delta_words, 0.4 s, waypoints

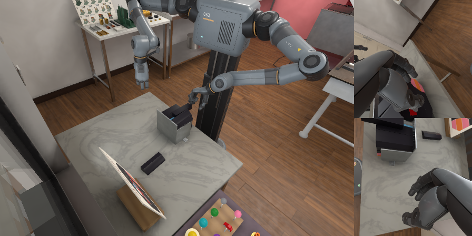R -141 638 942, -7 87 49, 8 50 -86, 37, tips 17 20 123, 26 74 124, 6 73 124, -13 40 66. L 150 707 850, -19 96 -18, 67 0 -74, 40, tips 17 -19 124, 26 -74 125, 6 -75 125, -13 -40 67. Base. Camera 854, 4 69 72, 100 -6 0

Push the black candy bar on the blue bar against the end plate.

R right 1 near 1 open 1t499500500i499499500m500499500r500500499 L left 15 down 1 near 21 tipaway 0t500500500i500500500m500500500r500500500 B500500500
